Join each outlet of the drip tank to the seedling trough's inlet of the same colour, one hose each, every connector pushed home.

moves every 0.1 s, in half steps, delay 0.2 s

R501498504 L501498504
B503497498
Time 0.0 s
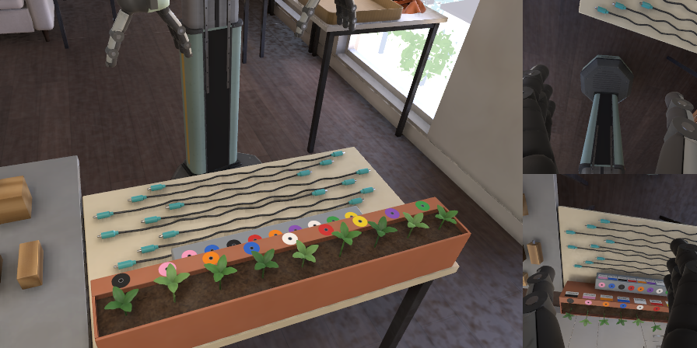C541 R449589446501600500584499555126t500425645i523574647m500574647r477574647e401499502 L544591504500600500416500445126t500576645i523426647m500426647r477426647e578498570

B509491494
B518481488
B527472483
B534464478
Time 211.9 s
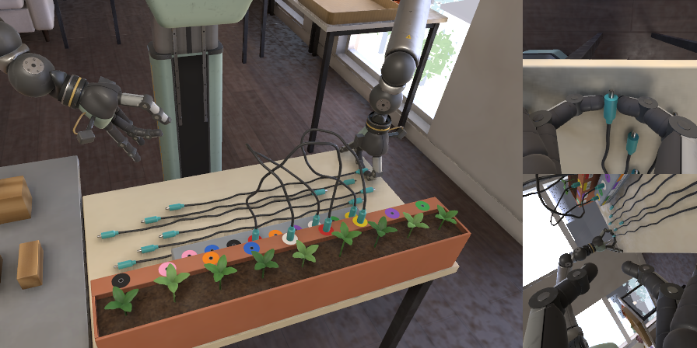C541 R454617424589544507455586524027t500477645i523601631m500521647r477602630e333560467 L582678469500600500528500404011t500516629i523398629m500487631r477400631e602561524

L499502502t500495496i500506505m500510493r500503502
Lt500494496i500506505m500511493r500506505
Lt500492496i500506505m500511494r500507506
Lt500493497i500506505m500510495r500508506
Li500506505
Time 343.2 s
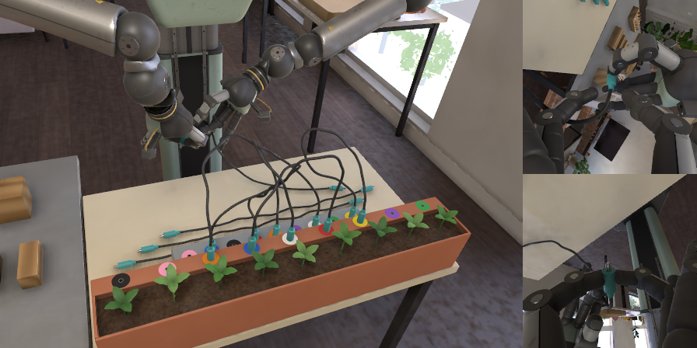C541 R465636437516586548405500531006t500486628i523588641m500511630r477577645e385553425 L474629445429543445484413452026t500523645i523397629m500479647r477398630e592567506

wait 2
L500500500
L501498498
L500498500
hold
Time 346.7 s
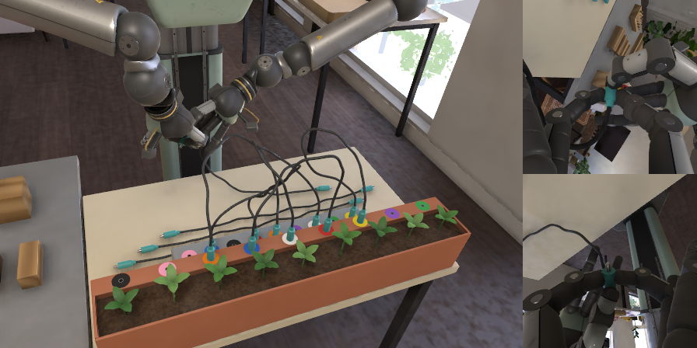C541 R465636437516586548405500531006t500486628i523588641m500511630r477577645e385553425 L468633440428543445484414452008t500514644i523407637m500489647r477410639e586569497

Rt500499500m500499500 Lt500471483i500504503m500542469r500502501
Rm500500499 Lt500471483i500505503r500504502
Rm500500499 Lm500543469r500507504
Rt500500499m500500499 Li500501500
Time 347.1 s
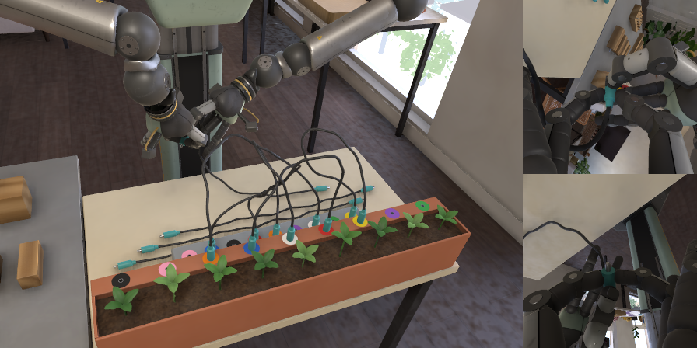C541 R465636437516586548405500531009t500485628i523588641m500512631r477577645e385553425 L468633440428543445484414452007t500513644i523411640m500489646r477413641e586569497

Rt500498500m500502500 Li500502501r500504502
Rt500493501i500504497m500507500r500507497 Li500503502r500503501
Rt500491501i500509493m500509500r500514492 L501498503
Rt500493500m500506500r500514492 Lr500502501
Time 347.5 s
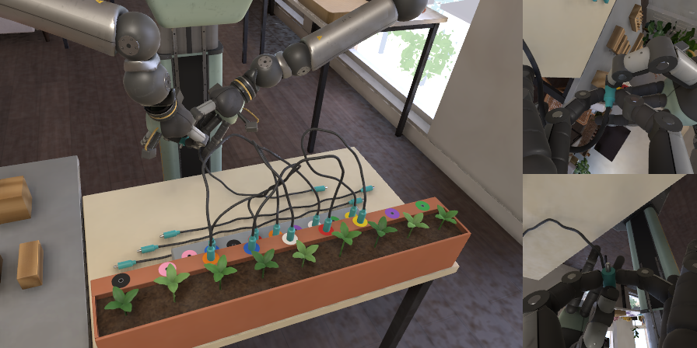C541 R465636437516586548405500531014t500483628i523589640m500514630r477578645e385553425 L467633440428543445484414452006t500513644i523414642m500489646r477419644e586569497

Rt500498500i500507495r500513492 Li500501500r500502501
Ri500511491r500511492
Rr500509493
Ri500507494r500508494 Li500502501
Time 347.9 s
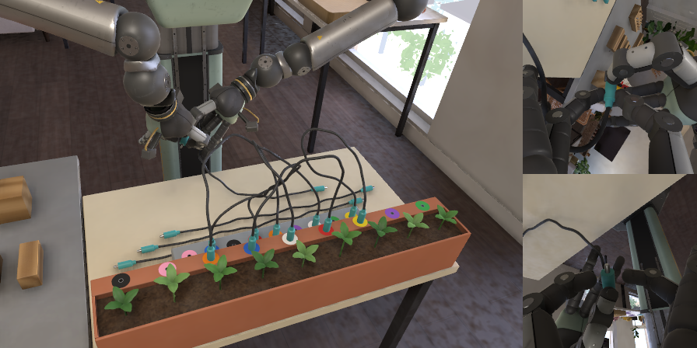C541 R465637437516586548405500531026t500477628i523594637m500520630r477593637e385553425 L468633440428543445484414452006t500513644i523417643m500489646r477421645e586569498

Li500504502
Ri500503497
R500498500e505484498
R496494492e506476500
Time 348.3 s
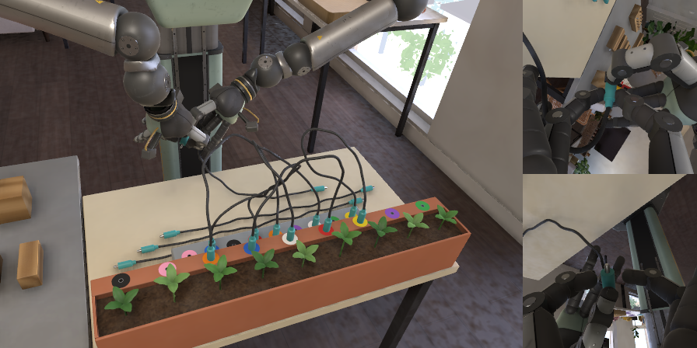C541 R465637437516586548405500531025t500478629i523601631m500520630r477603629e385553425 L468633440428543445484414452006t500513644i523418643m500489646r477422645e586569498

R493488483i500503497e504480499
R481484474e499484502 L501496504
R466478465e494470506 L502494505
R446474460e479460512 L511492510504496501500
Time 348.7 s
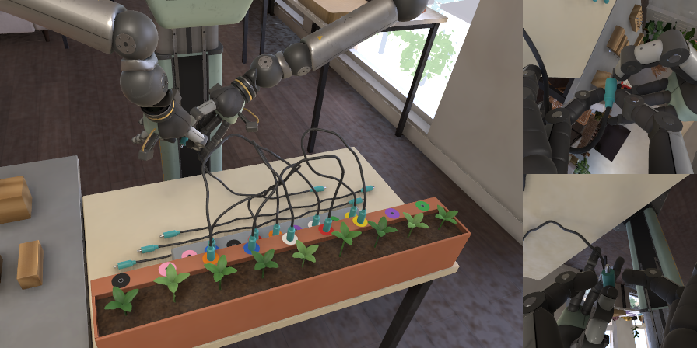C541 R463635433516586548405500531025t500478629i523600631m500520630r477602629e385549425 L468633440428543445484413452006t500513644i523419644m500489646r477422645e586569498

R431470456500502500500e469464517 L525486513509490503500
R429470460499510502500e461466520 L546480514515482505500i500502501
R438474465499518502500e463474521 L567478513523474508500
R455478471500530500500e453490524 L581476510530466511500
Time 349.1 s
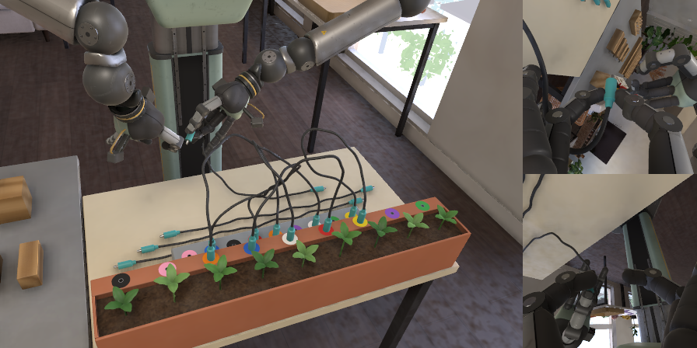C541 R451630424517586547406500533025t500478629i523600631m500520630r477602629e380542428 L472631441431545444488416447006t500513644i523419644m500489646r477422645e588568500

R467484474500542500500 L589474506533462509500
R476488479499546502500 L587472507533464509500
R478488479500550500500 L591472507535462510500
R479486480500552500500 L591474507535462510500e522446559
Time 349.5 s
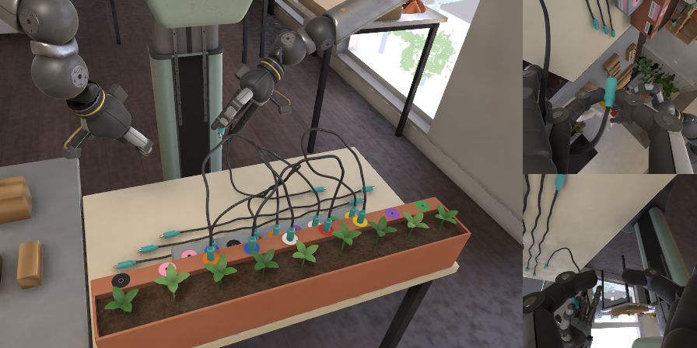C541 R442626417528586542417500556025t500478629i523600631m500520630r477602629e368540433 L490626443442553438510429430006t500513644i523420645m500489646r477422645e597560513

R478488479500552500500 L593474507535462510500e517444559
R479488480498550499500 L596478504533464509500e515454560
R479488482498550499500 L599484501531468509500
R481484481498550499500 L601486497529470508500
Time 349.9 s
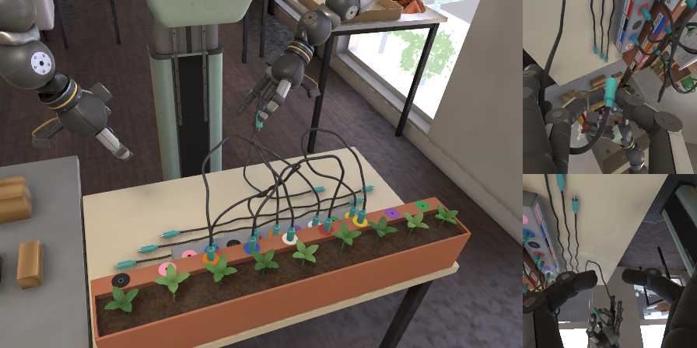C541 R437623411543586526448500586025t500478629i523600631m500520630r477602629e353545443 L512620445456565438540453421006t500513644i523420645m500489646r477422645e603547531

R481488481500550500500 L606492495528470506500
R481488481500550500500 L608494494528472506500
R479488480500550500500 L606494493525472507500e500488530
R479486480498552499500 L608492494525470507500
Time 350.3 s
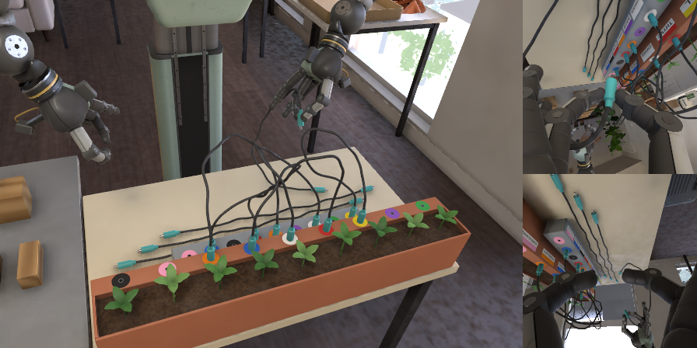C541 R433620406550586509483500599025t500478629i523600631m500520630r477602629e344549451 L535618444464575444559472425006t500513644i523421645m500489646r477422645e605545543

R481486481498550499500 L606492495525472507500
R483486481499548502500 L605492492525472507500
R484490484499544502500 L602494487523474506500
R488492487498534499500 L591496471520478505500e494480468
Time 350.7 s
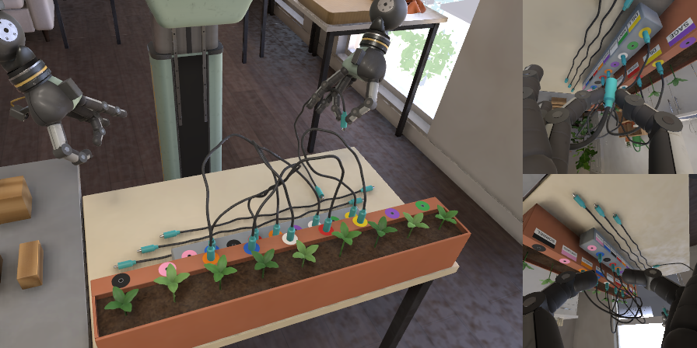C541 R429618401549587490521500598025t500478629i523600631m500520630r477602629e338551458 L558617443470582452576490436006t500513644i523421645m500489646r477422645e605543548

R492494493500522500500 L572498451513484505500e490476445
R495496496500512500500 L557498429508492503500
L541502413
L536502403501498498500
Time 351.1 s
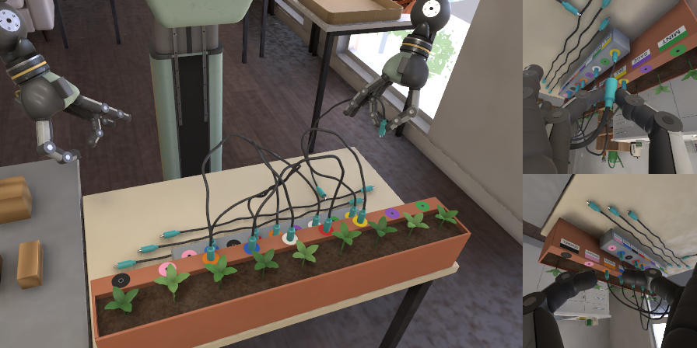C541 R428617399546587481539500592025t500478629i523600631m500520630r477602629e337552460 L575617436472586457583499445006t500513644i523421645m500489646r477422645e604540542

L535502400
L523508411
L510516423498500499500e463506417
L490534444
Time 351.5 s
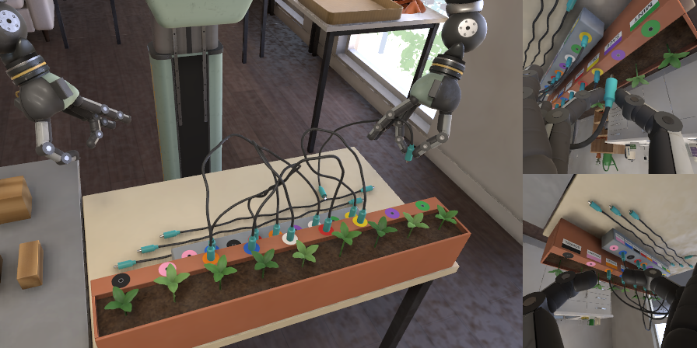C541 R427617398546587480539500592025t500478629i523600631m500520630r477602629e337552460 L583618414472587458584500445006t500513644i523421645m500489646r477422645e599538522

R499498504 L473552469
L471564492
L477564505
L488550511
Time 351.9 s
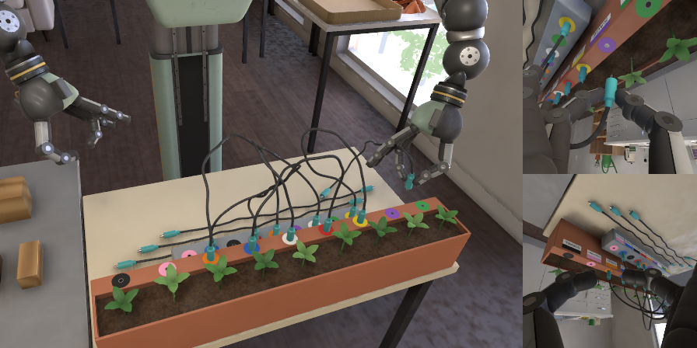C541 R427617399546587480539500592025t500478629i523600631m500520630r477602629e337552460 L580627403473587458583500445006t500513644i523421645m500489646r477422645e593541508

L494534511
L497516508
hold
hold
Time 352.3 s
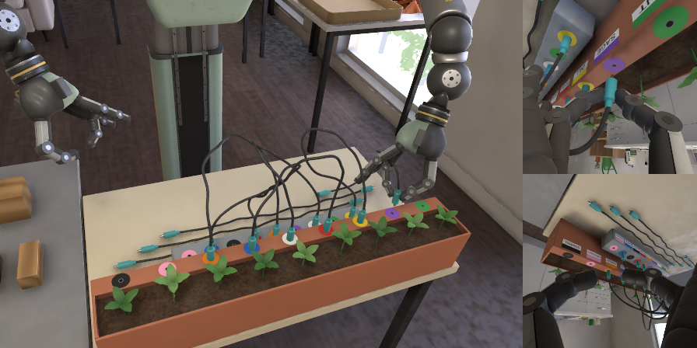C541 R427617399546587480539500592025t500478629i523600631m500520630r477602629e337552460 L578637405473586458584500445006t500513644i523421645m500489646r477422645e593547507

hold
hold
L502500501499500502500
L504504499502500507500
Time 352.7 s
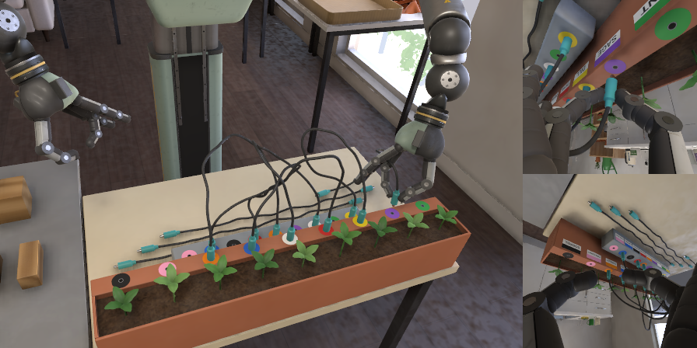C541 R427617399546587480539500592025t500478629i523600631m500520630r477602629e337552460 L578637405473586458584499445006t500513644i523421645m500489646r477422645e594548508

L505508498503500510500
L505510498503500510500
L503510499501500509500
L503508499499500508500
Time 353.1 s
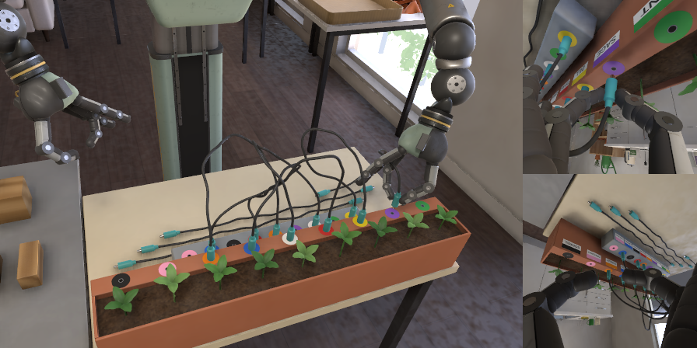C541 R427617399546587480539500592025t500478629i523600631m500520630r477602629e337552460 L578639404468585459583504445006t500513644i523421645m500489646r477422645e593549506

L502508501500500506500
L499508502
L499506502
L499506502
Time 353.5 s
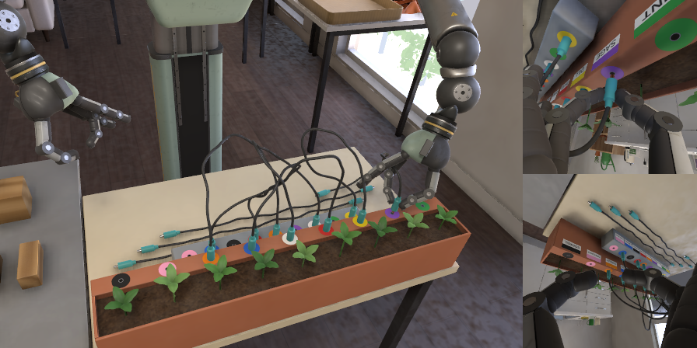C541 R427617399546587480539500592025t500478629i523600631m500520630r477602629e337552460 L579641403464584459583509445006t500513644i523421645m500489646r477422645e592552505

L501508503
L501510503
hold
L501508504
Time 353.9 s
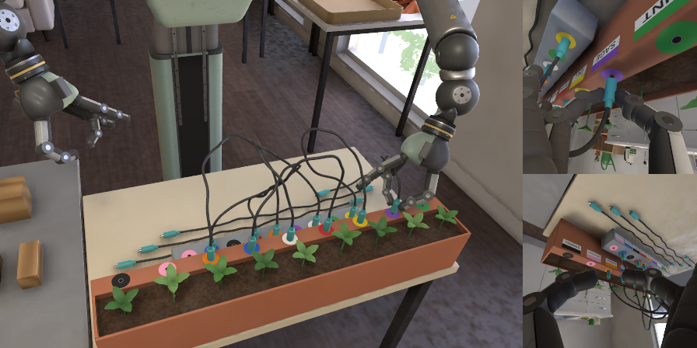C541 R427617399546586480539500592025t500478629i523600631m500520630r477602629e337552460 L579642403464584459583509445006t500513644i523421645m500489646r477422645e592553505

hold
hold
hold
L501510504
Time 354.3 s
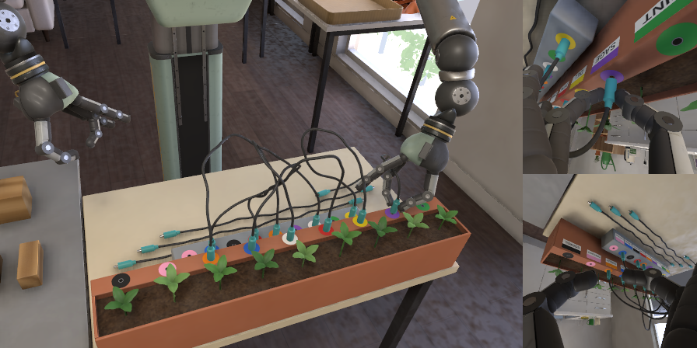C541 R427617399546587480539500592025t500478629i523600631m500520630r477602629e337552460 L579642403464584459583509445006t500513644i523421645m500489646r477422645e592553505

L501516504
L501518504
L501520504
L501522504
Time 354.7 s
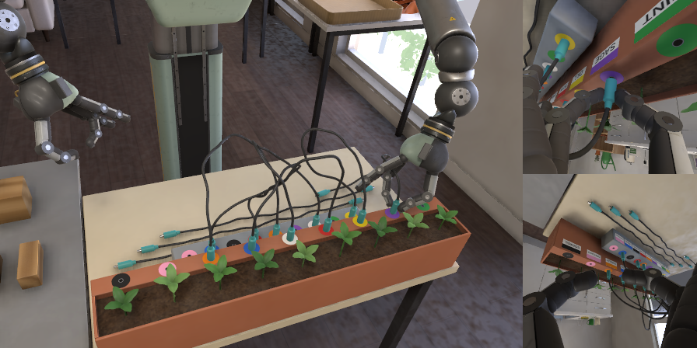C541 R427617399546586480539500592025t500478629i523600631m500520630r477602629e337552460 L579643403464583458583509445006t500512643i523421645m500488646r477422645e592554505

L501520503
L501518504
L501522504
hold
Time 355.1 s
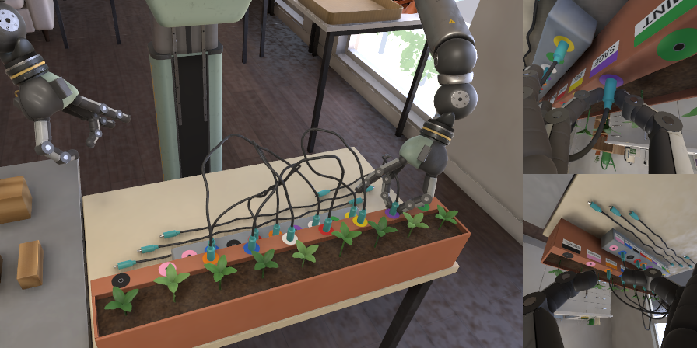C541 R427617399546586480539500592025t500478629i523600631m500520630r477602629e337552460 L579644403464583458583509445006t500512643i523421645m500488646r477422645e592554504

hold
L501508503t500474486m500542471r500499500
L501512504t500484492i500493496m500530483r500492496
L501510504t500499499i500483489m500508496r500486492
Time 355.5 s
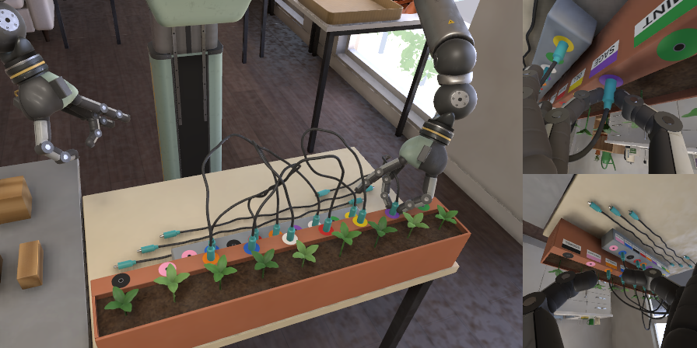C541 R427617399546586480539500592025t500478629i523600631m500520630r477602629e337552460 L579644403464583458583508445006t500512643i523421645m500488646r477422645e592555504

L501504504t500508502m500494500r500480487
L501500504t500509502i500487491m500493500r500483488
L501496504t500509502i500491493m500492500r500488490
L502488505t500505501i500494495m500495500r500494495
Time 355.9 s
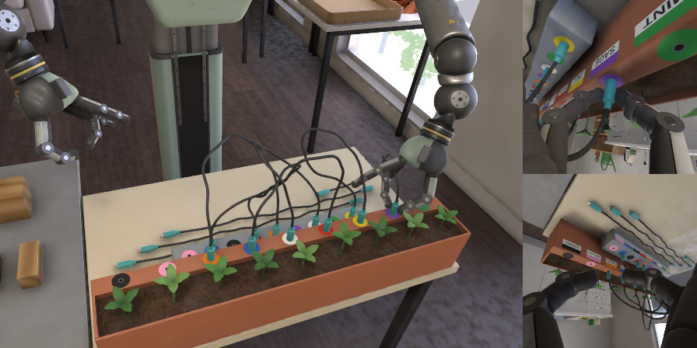C541 R427617399546587480539500592025t500478629i523600631m500520630r477602629e337552460 L579644403464584459583509445012t500515644i523407636m500485646r477406636e592554504

L506484508t500502500i500495496m500498500
L508476513i500497498
L513468517t500499500m500501501
L517458523i500499499
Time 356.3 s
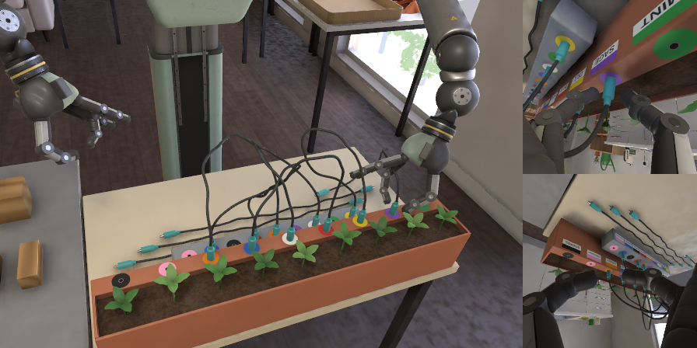C541 R427617399546587480539500592025t500478629i523600631m500520630r477602629e337552460 L580642404464584459583509445024t500521645i523399630m500480646r477398629e593553505

L524448528m500501500
L527438533
L528434535
L529436533
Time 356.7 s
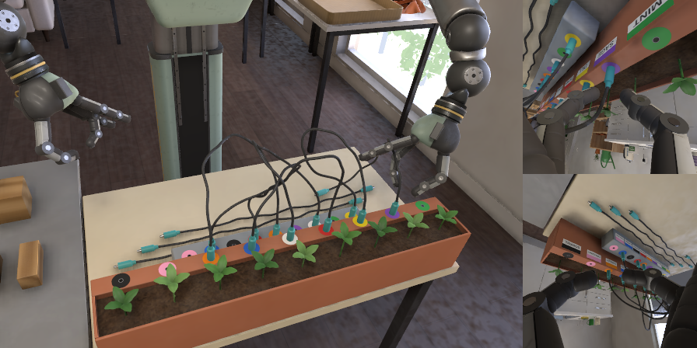C541 R427617399546587480539500592025t500478629i523600631m500520630r477602629e337552460 L584632409464584459583509445022t500521645i523398629m500481647r477398629e596549511

L525440530
L519452524
L511470517
L506486508
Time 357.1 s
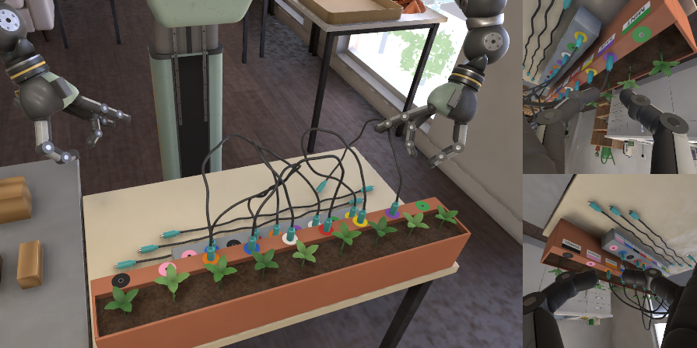C541 R427617399546587480539500592025t500478629i523600631m500520630r477602629e337552460 L590619416464584458583508445022t500521645i523398629m500481646r477398629e598542519

hold
hold
Li500499500
hold
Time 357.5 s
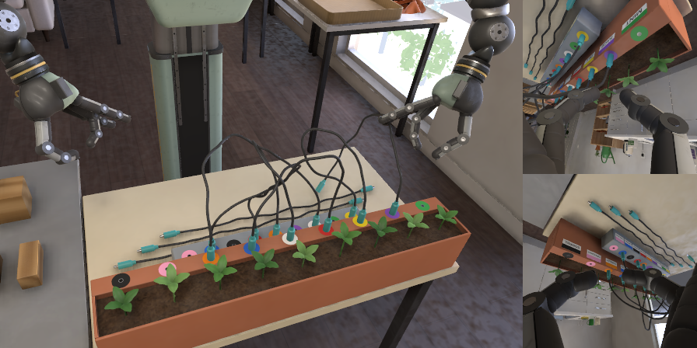C541 R427617399546587480539500592025t500478629i523600631m500520630r477602629e337552460 L591617417464584459583509445022t500521645i523398629m500481646r477398629e599541521

hold
L499498504
hold
L501498504
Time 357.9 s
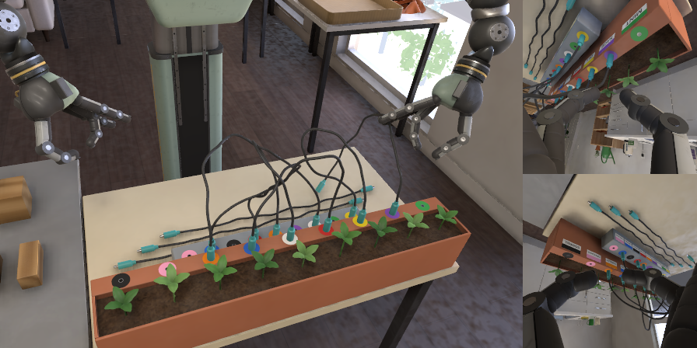C541 R427617399546587480539500592025t500478629i523600631m500520630r477602629e337552460 L591617417464584459583509445022t500521645i523397629m500481646r477398629e599541521

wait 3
Rt500499503m500502503
Rt500488512m500513511
Rt500470517m500532517 Li500499499
Rt500457515m500541514
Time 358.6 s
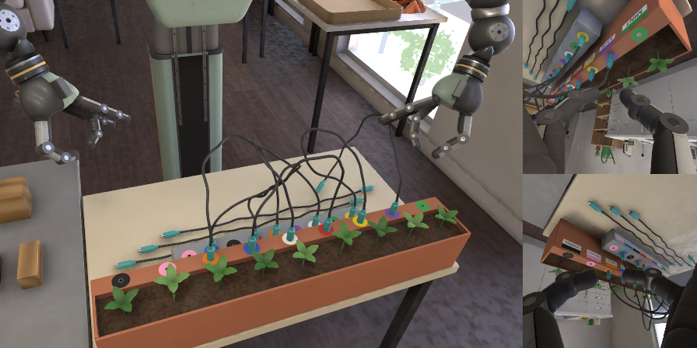C541 R427617399546587480539500592030t500476632i523600631m500524634r477602629e337552460 L591617417464584459583509445022t500521645i523398629m500481646r477398629e599541521

Rt500457506m500537506
Rt500471500m500526499
Rt500484497m500514498
hold
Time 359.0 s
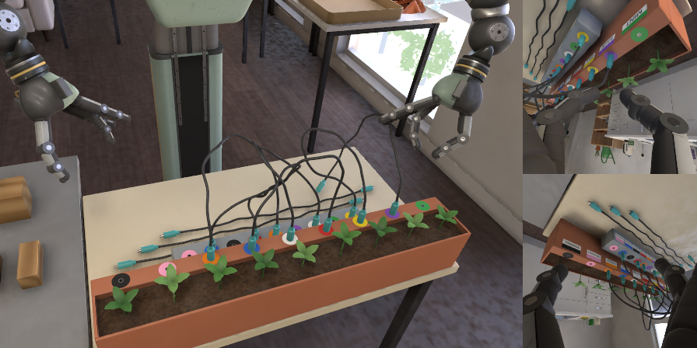C541 R427617399546587480539500592119t500431647i523600631m500567648r477602629e337552460 L591617417464584459583509445022t500521645i523397629m500481646r477398629e599541521

hold
R509500510500502500500t500503499i500502498m500495500 L493498502503502503500
R523504519502504501500t500507500m500491500 L483500500504506506500
R540508531504506501500t500510500m500489500 L471504498507510511500
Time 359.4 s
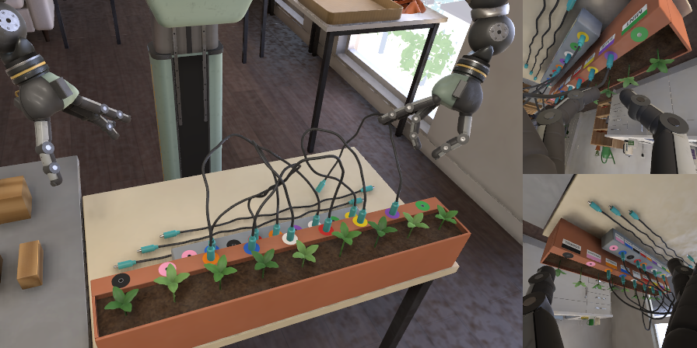C541 R427617399546587480540500592126t500425645i523600631m500574646r477602629e337552460 L591617417464584459583509445022t500521645i523397629m500481646r477398629e599541521

R556510541503510503500t500510500i500503497m500489500 L465506498509512516500
R567512549503512503500t500510500m500489500 L458506498510512519500
R574514554504512501500t500508500m500489500 L456506497510514519500
R576514556506512502500t500506500m500489500e552482442 L454506499510514519500
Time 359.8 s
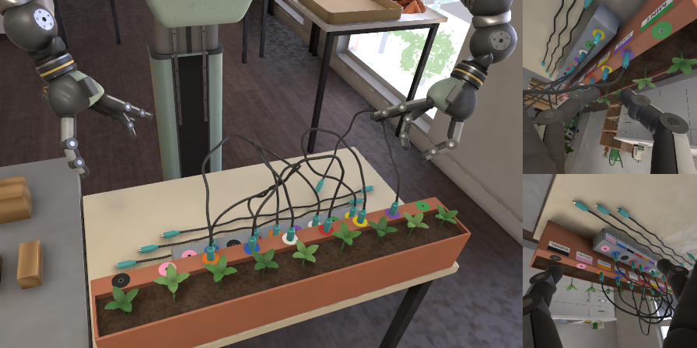C541 R437619406543588480545498589107t500436645i523599632m500561647r477602629e340551456 L584618416453582467577520440022t500521645i523398629m500481646r477398629e597541515

R575516558506512502500t500506500m500488500e564476438 L456506497511512517500
R575516558506512502500t500507499m500488500 L468504499508510513500
R574514556506512502500t500508499m500488500 L480502502504506508500i500498498
R576514556505512504500t500508499m500488500 L490498503503504503500
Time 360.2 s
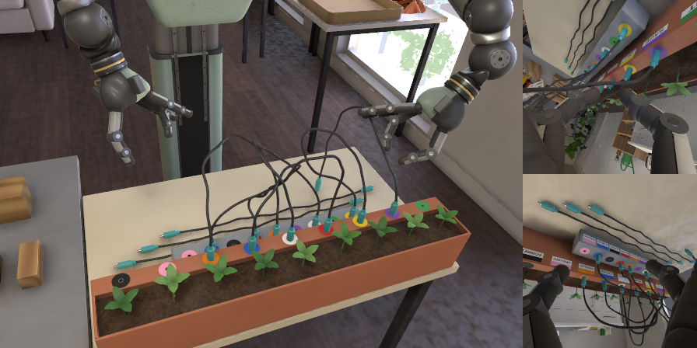C541 R453623418539590479553496584086t500443646i523599632m500547647r477602629e351547444 L574619415440577478568534435022t500521645i523398630m500481646r477398629e592543506

R577514559505512504500t500509500m500488500 Li500497497
R577514557506514502500t500509500m500488500e620480447
R574516556506514502500t500509500m500488500 Li500497497
R572514553504510501500t500509500m500494500
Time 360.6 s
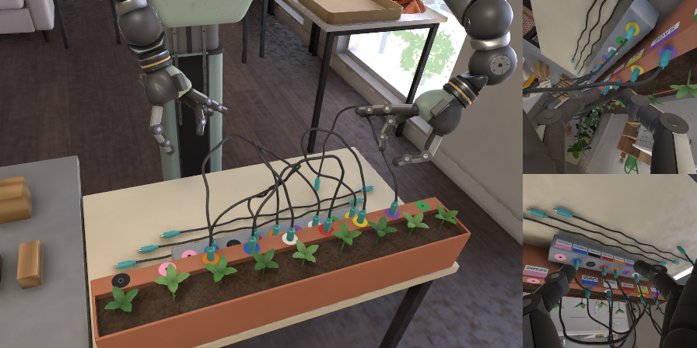C541 R470627430535592480561494579064t500452645i523599632m500534647r477602629e373543431 L573620415438576481565537434022t500521645i523398630m500481646r477398629e590543502

R571516552504508501500t500510500m500495500
R567516545504506501500t500511500m500496500
R564518540502504501500t500512500e598502494
R561520536t500512500 Le498496495
